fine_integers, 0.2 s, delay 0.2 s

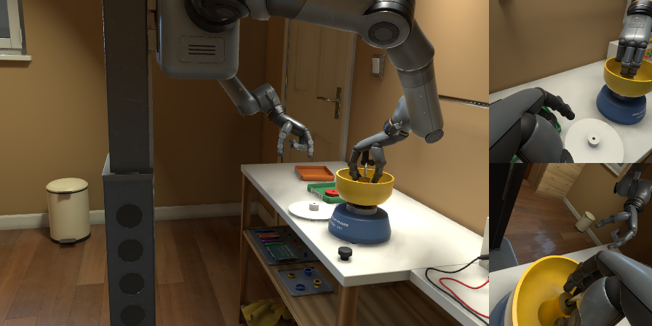R 498 -65 922, 0 0 -100, -53 85 -1, 36, tips 17 21 124, 26 73 125, 6 74 125, -13 40 67. L 388 190 929, -16 -52 -84, -98 18 7, 51, tips 17 0 124, 28 -92 125, 6 -44 75, -13 -41 66. Base. Camera -82 -1092 1248, 23 94 -25, 97 -22 3
49821,-6460,92194,-8653,30194,-80,3644,1709,2056,12384,2594,7341,12485,560,7359,12518,-1310,4019,6651,38849,19040,92896,17057,-19978,4182,5114,1672,-13,12368,2767,-9185,12541,560,-4369,7488,-1316,-4074,6620,0,0,0

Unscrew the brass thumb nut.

49704,-6337,92266,4954,30962,17,3647,1700,2069,12384,2596,7391,12481,560,7366,12515,-1327,4023,6579,38837,19082,92904,17061,-19980,4184,5115,1685,-21,12371,2826,-9201,12540,560,-4371,7500,-1335,-4072,6632,0,0,-1
